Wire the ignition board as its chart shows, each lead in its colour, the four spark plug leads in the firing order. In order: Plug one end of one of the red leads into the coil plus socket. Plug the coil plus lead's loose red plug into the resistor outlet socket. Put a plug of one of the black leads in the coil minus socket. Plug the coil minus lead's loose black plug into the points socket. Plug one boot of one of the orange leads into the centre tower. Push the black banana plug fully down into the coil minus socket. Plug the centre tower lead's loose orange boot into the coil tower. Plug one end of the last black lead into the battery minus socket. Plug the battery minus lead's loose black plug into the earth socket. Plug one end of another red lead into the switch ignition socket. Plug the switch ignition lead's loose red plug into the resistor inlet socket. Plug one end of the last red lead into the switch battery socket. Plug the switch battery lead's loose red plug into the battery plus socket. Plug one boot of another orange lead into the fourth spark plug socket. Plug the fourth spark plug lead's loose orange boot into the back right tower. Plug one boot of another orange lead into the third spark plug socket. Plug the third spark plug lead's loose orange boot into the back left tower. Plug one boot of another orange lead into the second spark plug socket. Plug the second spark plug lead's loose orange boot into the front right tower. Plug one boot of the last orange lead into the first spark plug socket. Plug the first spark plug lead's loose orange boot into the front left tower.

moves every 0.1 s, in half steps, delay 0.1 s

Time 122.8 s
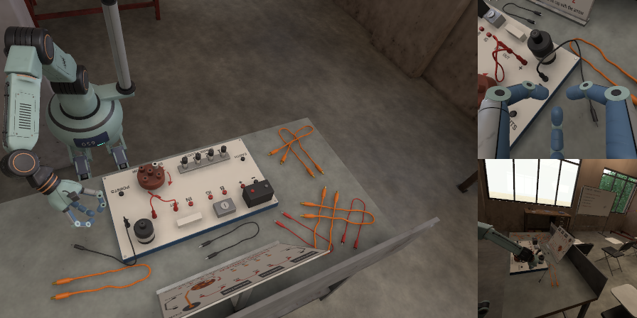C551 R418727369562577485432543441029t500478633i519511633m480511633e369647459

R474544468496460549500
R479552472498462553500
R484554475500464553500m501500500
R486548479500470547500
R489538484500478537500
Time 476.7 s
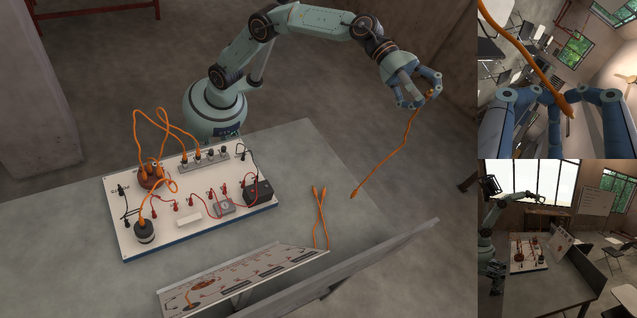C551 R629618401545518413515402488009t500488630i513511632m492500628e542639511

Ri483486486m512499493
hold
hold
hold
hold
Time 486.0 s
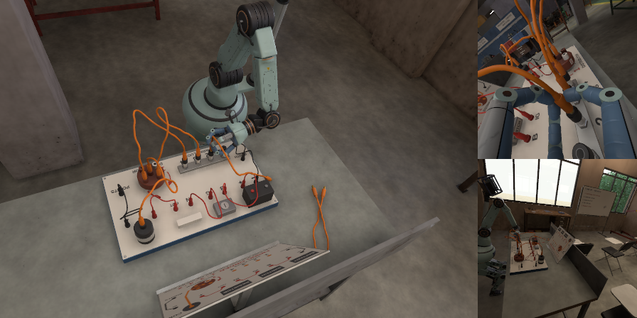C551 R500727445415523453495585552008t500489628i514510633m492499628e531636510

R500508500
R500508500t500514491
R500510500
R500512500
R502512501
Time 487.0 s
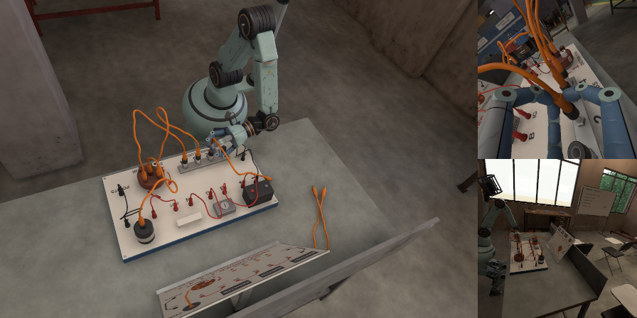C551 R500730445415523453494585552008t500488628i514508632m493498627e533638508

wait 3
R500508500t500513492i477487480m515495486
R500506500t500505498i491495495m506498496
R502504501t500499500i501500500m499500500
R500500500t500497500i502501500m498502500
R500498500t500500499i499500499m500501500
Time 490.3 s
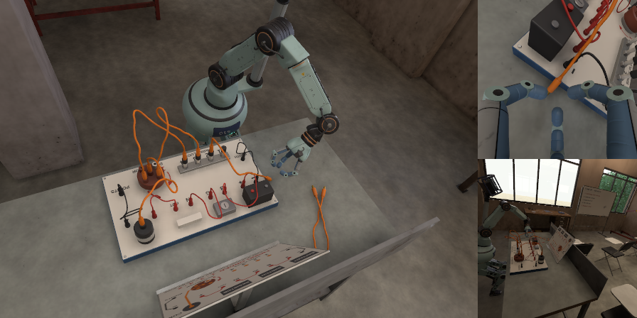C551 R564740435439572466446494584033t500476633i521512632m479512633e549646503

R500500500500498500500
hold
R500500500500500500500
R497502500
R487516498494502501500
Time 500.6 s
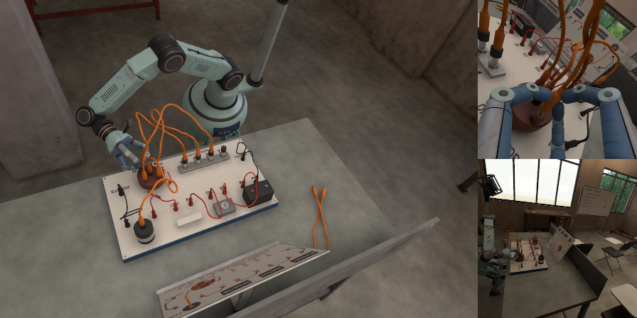C551 R445726420578523442442490419013t500483632i512507631m490507631e459665493

R501506498
Rt500511494m502490494
Rt500512494i492489491m503490494
Rt500514492i490488489m505489492
Rt500515491i489487487m507488491
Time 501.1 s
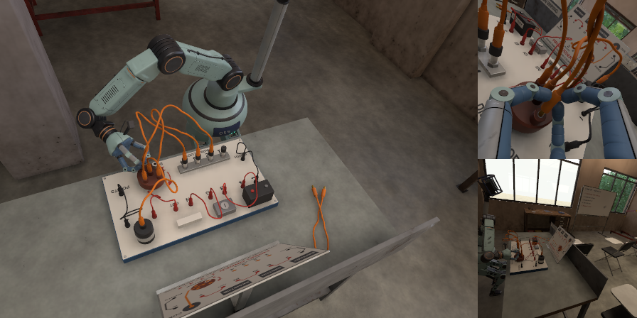C551 R445727419578523442442490419013t500483632i512507631m490507631e459666492

Ri488486486m507487490
Rt500514492i488486487
hold
hold
R495502504t500513493i490487488m505488492
R490502507t500511494i492488490m503489494
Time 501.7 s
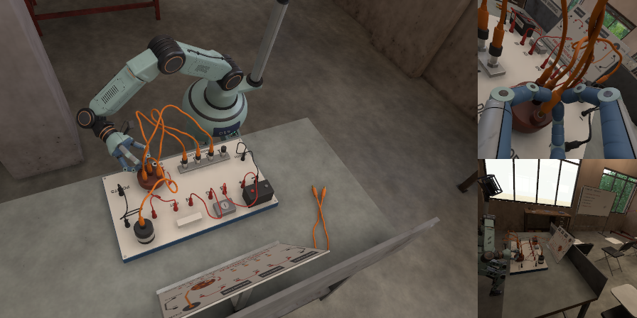C551 R445727419578523442442490419012t500483632i512507631m491507631e459666492

R488504509t500510495i493489491m502490494
R490504510t500509496i494490493m502491495
R492502507i494491493m501491495
Rt500508496i494492494m501492495
Ri494493494
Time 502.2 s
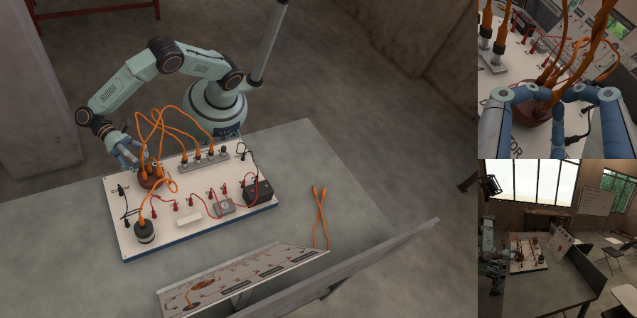C551 R443727421578523442442490419014t500482633i512506631m490507632e458666493

hold
Ri495494495m501492496
R499504502t500515491i489490489m507488490
Rt500521485i481486480m516484481
R499506502t500524481i477484474m520482475
R497508500
R497512500t501522484i479483476m513481480
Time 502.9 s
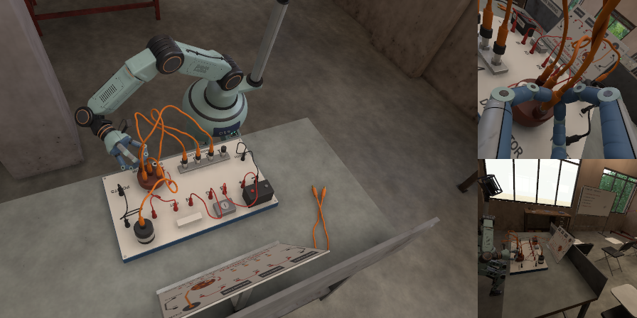C551 R443727421578523442442490419010t500483632i511507630m495508629e458666493

R498514499i480483478m510481482
R498516499
R500516500
R498520499
R498522499t500522484i478486478m515484479
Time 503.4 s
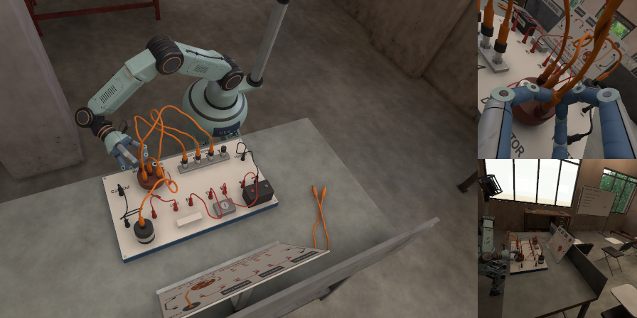C551 R443728421578523442442490419009t500484631i510507629m498508629e457667493

R498524499
R498526499
R497528498
hold
R497526498500500500500
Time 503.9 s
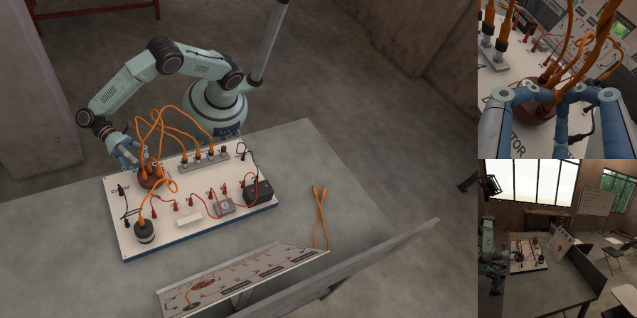C551 R443729422578523442442490419010t500484631i512508630m500509629e457667492

hold
hold
R495518496t500513492i485491489m509491489
R495514496t500501499i497498499m501499499
R497508498t500498500i501500500m498501500
R498502496502502501500t500499500i499500500m499500500
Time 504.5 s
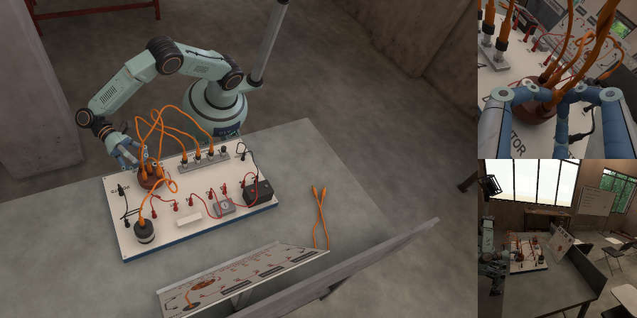C551 R443729422578524442442490419013t500483632i514508630m500509629e457667493

R501498498510506507500t500498499i500500499m497501500
R502496501520510513500t500497500i502501500m494503501
R502494501527514518500t500492501i508504501m485505503
R503492500533518522500t500494501i508504502m485503503
R503490500539520524500t500498501i504502502m488501503
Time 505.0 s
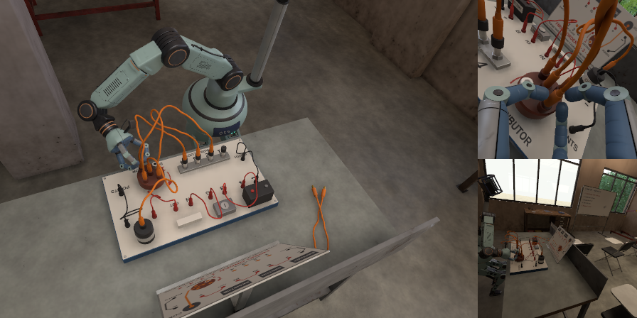C551 R443729421569542441436497423026t500476632i519511631m490513630e462660495

R502490501542522527500t500501500m493499501
R502490501543524530500m496499501
R504490501544524531500i499499500
R506492499547522530500
R504492498547522530500
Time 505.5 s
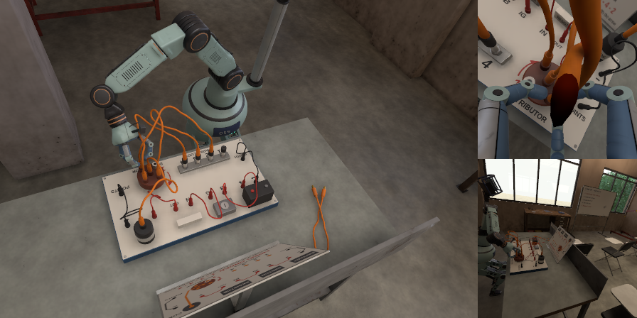C551 R443728422541579454421506440032t500476632i521512633m480512632e479647499

R501492498544524531500
R503490500541524528500t500501500
R503492500541522526500t500503499i496498498m504498498
R503494500538518523500t500505500i496498500m504498500
R503498500532516521500i496498500m504498500
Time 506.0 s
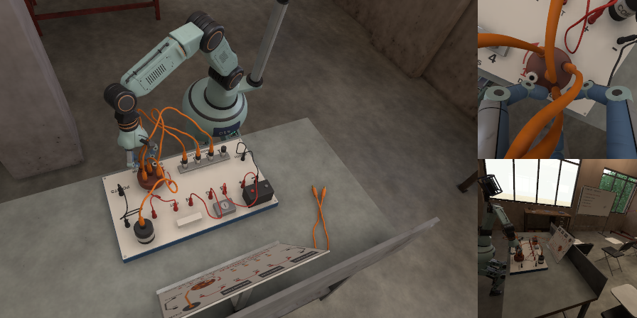C551 R442726423511598485409504460028t500478632i519511632m481511632e490644497

R503498500525514516500t500503501i497498501m503498501
R503498500516508509500t500499500i500499500m500499500
R500500500t500502498i496497497m504497497
Rt500502500i499499500m501499500
Rt500503499i496498498m504498498
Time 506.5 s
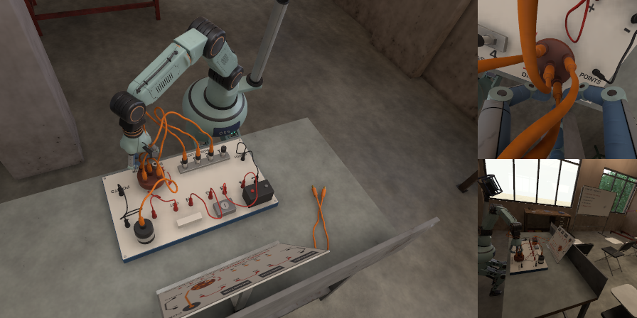C551 R442726423500600500405500468019t500482631i515508631m485508631e492647492

Rt500505498i492496496m508496496
Rt500499501i501501501m499501501
Rt500499501i502501502m498501502
R500502500t500501500i499499500m501499500
R498502499t500506497i493496496m507496496
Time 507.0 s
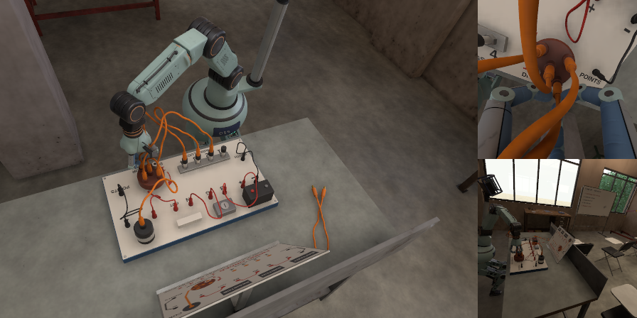C551 R443726423500600500405500467015t500483632i513507631m487507631e492647492

Rt500502501i499500501m500500501
Rt500503502i498499503m501499503
Rt500502502i503502503m501500503
Rt500504501m503498501
Rt500499500m504498500
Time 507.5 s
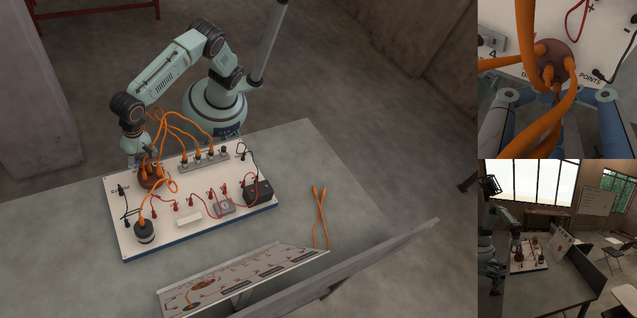C551 R442726423500600500405500467007t500489632i511506633m491505632e492647492

Rt500501499i497498498m502499498
R500502500t500503498i494496497m504497497
R500504500
R500508500t500504498i494497497m504497497
R500514500i494496496
R500518500t500505498i493496496m505497496
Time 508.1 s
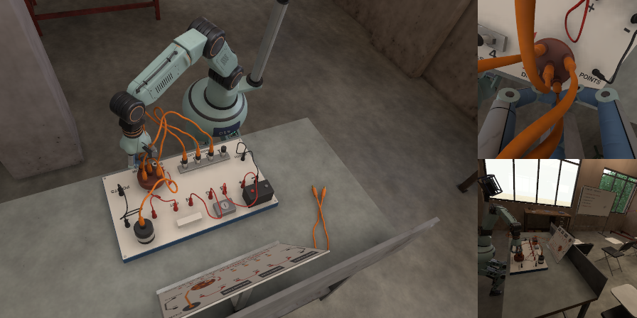C551 R442726423500600500405500467005t500489632i510506632m493504632e492647492

R500522500t500505497i492495495m506496495
R500526500m507496495
R498530499t500506497i491494495m508495495
R498534499i491494495
R500536500t500507497i490493494m509494494
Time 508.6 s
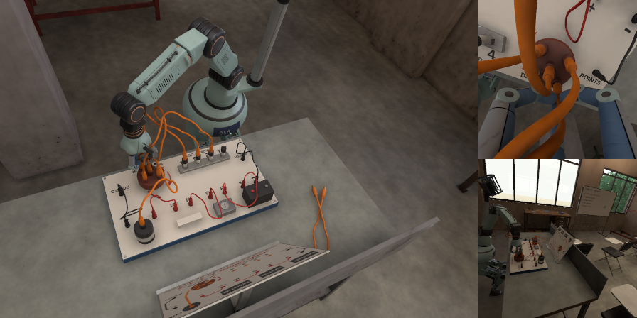C551 R442727423500600499406500467005t500490630i510507631m492505630e492647492

hold
Rt500508497i489493494m510494494
R500528497i488492493m511493493
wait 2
R500524497
R500520497m511494493
R500514497t500504499i493495497m506496497
R500508497t500495501i503501500m495503500
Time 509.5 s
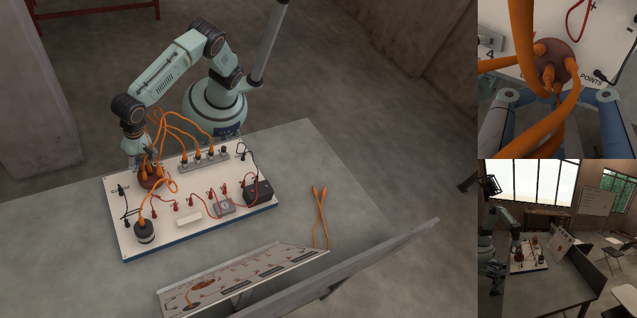C551 R442728424500600499406500467005t500490631i510507631m492505631e492647492

R500502497t500491502i507503502m491505502
R501496498t500488502i510505502m488507502
R500492500t500489502i510505502m490506502
R500492500t500492501i507504501m493504501
R500494500t500494500i506503500m494503500
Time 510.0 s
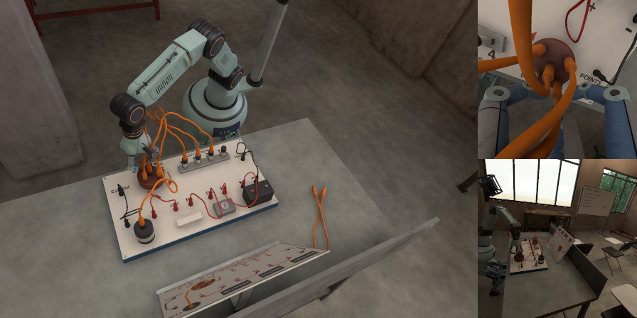C551 R442727423500600500405500467029t500477633i520511633m481511633e492647492

R500494500t500494500i506504500m494504500
R500494500m495503500
R500494500t500495501i505503502m494503502
R500492500t500496502
R500490500t500495504i505503505m495503505
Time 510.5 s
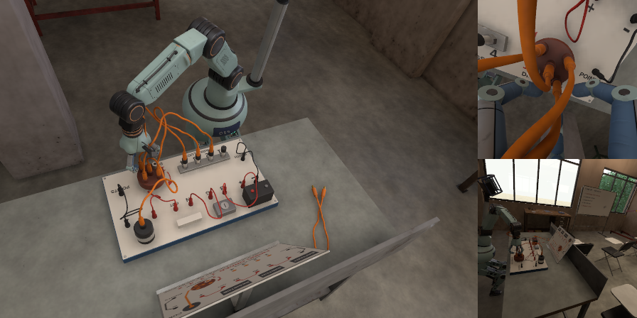C551 R442725423500600500405500467047t500468633i527516634m473516634e492647492

R498488499t500496504
R498484499t500496505i505503506m495503506
R498482499t500496505
R496476499t500495506i504502505m496502505
R496466499499500502500
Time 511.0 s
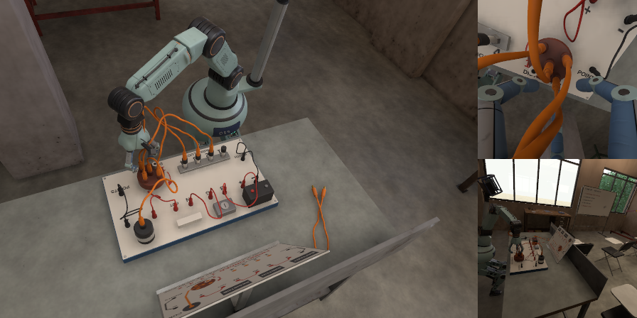C551 R442721423500600500405500467062t500462641i534520641m466520641e492647493

R494450498495500504500t500497503i503501504m498501504
R493430500491500506500i501501502m499501502
R491414498488500509500t500499501
R492396497484502511500
R496386499483502512500
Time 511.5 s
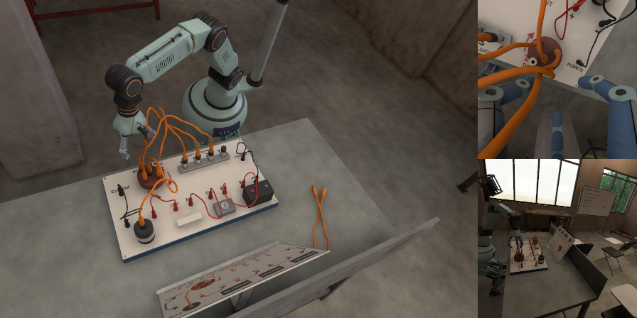C551 R440703422495600492406492468070t500458645i537522645m463521645e493644497

R500382500482500514500
R506388499482500514500
R508404499485500514500
R507426500489500512500
R506448499492500507500
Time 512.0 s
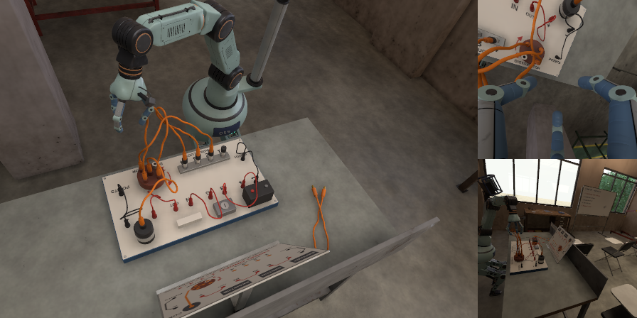C551 R440673422482596477408475471069t500458645i537522645m463521645e498638504

R503470500495502504500
R501486498
R500496500
hold
hold
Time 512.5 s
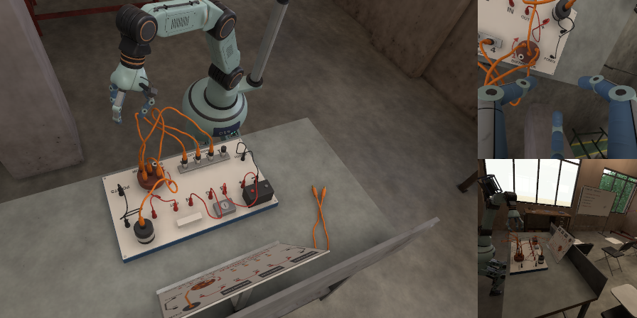C551 R441667422479594474408472472069t500458645i537522645m463521645e499637505

hold
hold
hold
R514500498t500500499i500500499
R531498498500502497500t500501500i499499500m501499500
R554496498501506496500t500504499i494496499m506496499
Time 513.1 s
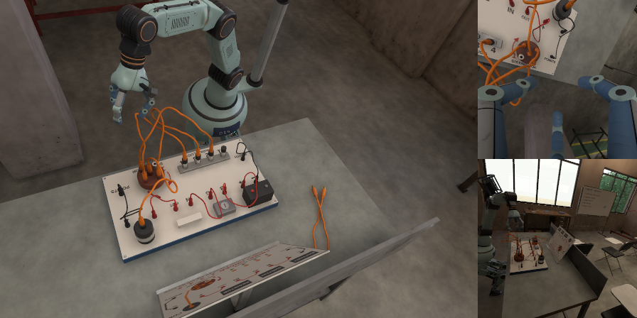C551 R442667421480594474408472472069t500458645i537521645m463521645e500637506

R578498496500508493500t500503496i497498496m503498496
R599496494500508490500t500503499i496497499m504498499
R614494495501510488500t500500498i499500495m501500495
R621494496502512487500t500502498i500500499m500500499
R621496496502512487500t500505498i495497498m505497498
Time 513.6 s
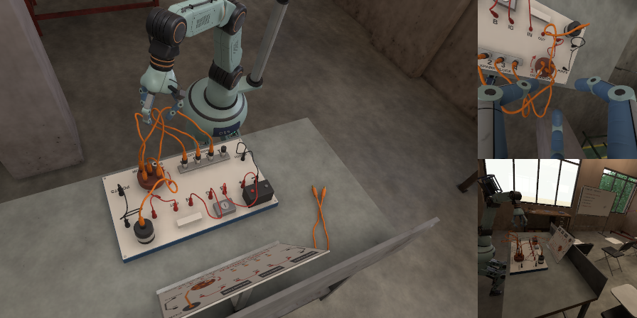C551 R465666421484596476404479479059t500461643i532518642m468519642e509634510

R624502495501510488500t500502496i499499496m501499496
R621508496501510488500t500501498i500500499m500500499
R618518499502510487500t500503499i496498498m504498498
R617532500504508488500t500500499i498499495m502499495
R613540500504506491500t500502495
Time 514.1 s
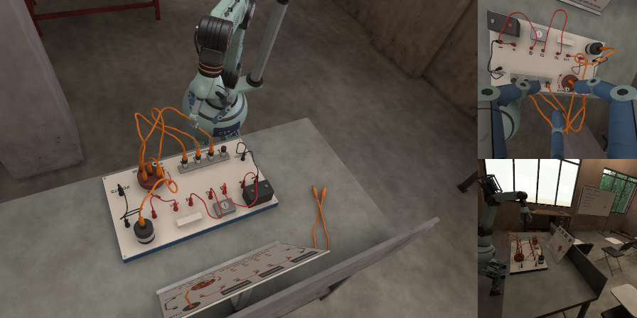C551 R498668420491597479401489490053t500465639i530517639m470517639e517633515

R612546501504506491500t500502494i500500496m500500496
R613550502506508492500i500500498m500500498
R613550502506508492500t500501500
R612550501504506491500t500503501i494497497m506497497
R612550501504506491500t500503499i497499500m503498500
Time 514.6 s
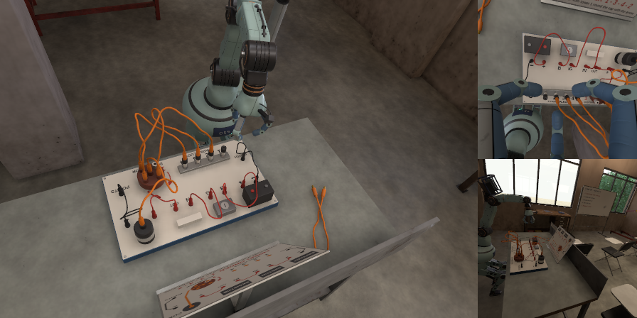C551 R530680421496599484400496497047t500468633i527515633m473516633e522633515

R612548501504506491500t500500499i499500500m501500500
R612550501506506492500t500505497i495497499m505497499
R613550502506508492500t500505498i498499499m502499499
R612550501504508491500t500507498i495497498m505497498
R607554500503506492500t500500501i500499500m501499500
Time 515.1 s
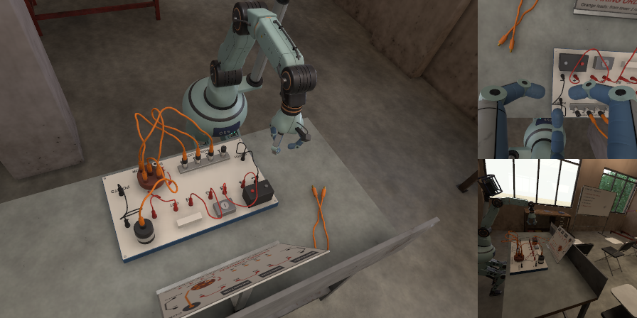C551 R561694422501599489400502504035t500474632i521513631m478513631e528636509

R604560501505508494500t500502500i496497499m504497499
R597570500505510496500t500499501i500500501m500500501
R588578499504510498500t500504498i495497498m505497498
R582588497506512499500t500499501i502502502m498502502
R575594496507514500500t500499501m497502502
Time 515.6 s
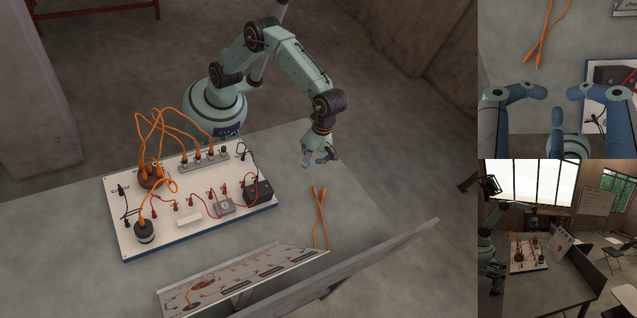C551 R589712422504600493401505512028t500476632i519511631m482511631e540645499

R571598496506514502500
R571598496504514501500i502501501
R562586497503512502500
R550572497503510502500
R536550499503506500500
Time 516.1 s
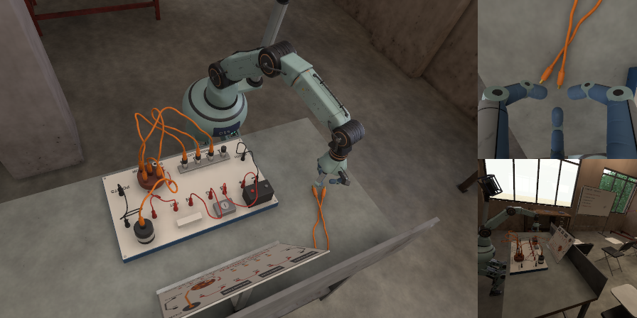C551 R608738421500600499403501525033t500475632i521512633m479512633e554660489

R523532500501504498500
R511514498500502500500
hold
R500500500
hold
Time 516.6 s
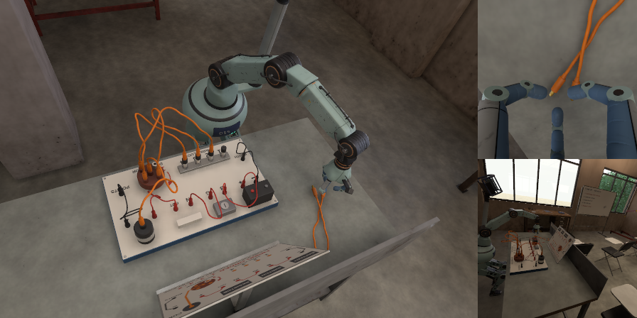C551 R614745421500600500404500529033t500475633i521512633m479512633e559667486

R499502502500498500500
R496520499502490504500
R493538500501482508500
R493552500502478511500
R492556501502478511500
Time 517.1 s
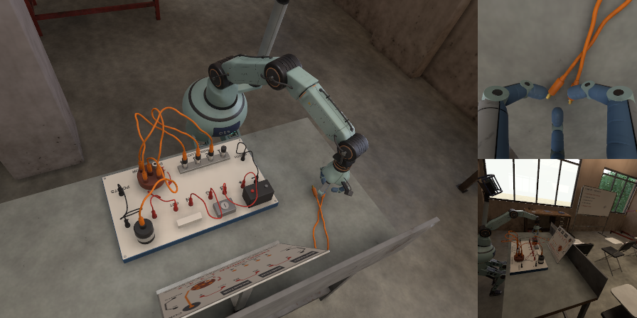C551 R613750421497600501402497522033t500475633i521512633m479512633e560668485

R494540501
R497524500500496503500t500501500i500499500m501499500
R498510499t500503499i497498498m503498498
R500506500t500504498i495497497m505497497
R500506500t500504498i494497498m505497497
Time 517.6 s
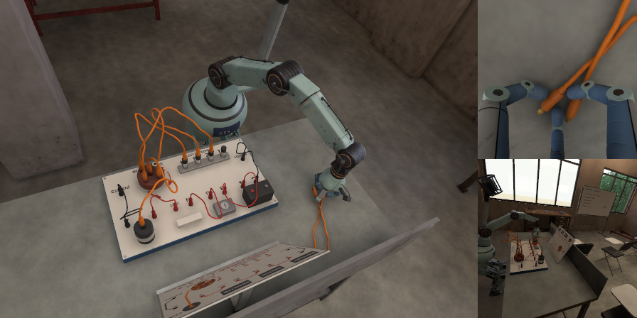C551 R611759421491600501401491511031t500477632i520512632m480512632e562673483

R500506500t500502499i497498499m502498499
R500506500t500502499i497498499m503498499
Rt500503499i496498499
R500506503t500503500m503499500
hold
